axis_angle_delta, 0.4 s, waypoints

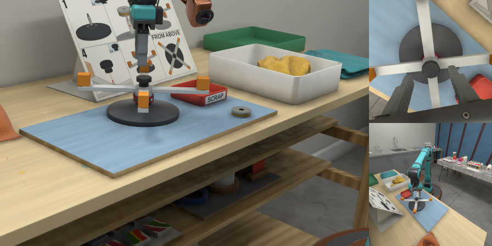R 708 1 148, 0 0 -100, 29 -96 0, 56. Camera 456 1260 466, 11 -93 -34, -99 -13 5

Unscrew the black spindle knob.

position: -0.9 -0.2 -4.6
